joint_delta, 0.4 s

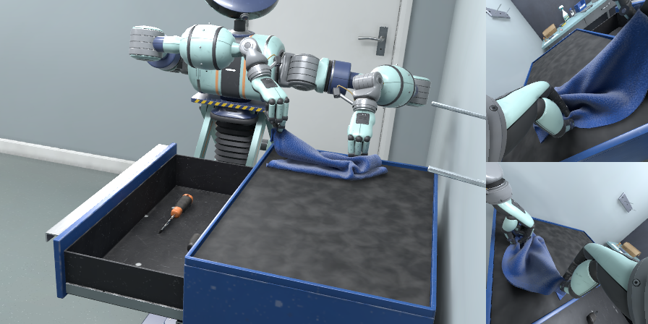R joints 108 -4 -88 86 -106 61 -124, 480 248 258, 6 13 -99, 71 69 13, 0, tips 16 37 123, 17 54 124, 7 45 62, -10 43 55. L joints 120 99 -105 127 74 -73 35, 424 447 176, 1 1 -100, -100 -9 -1, 0, tips 17 -38 122, 17 -56 123, 7 -45 63, -10 -43 55. Torso joints 322. Camera 1979 574 779, -89 -25 -38, -29 96 6

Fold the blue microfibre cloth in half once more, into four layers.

R518503510530463516619500t502517494i503484493m500499501r500500500 L518489544479542453477500t501486495i502513495m500500500r500500500
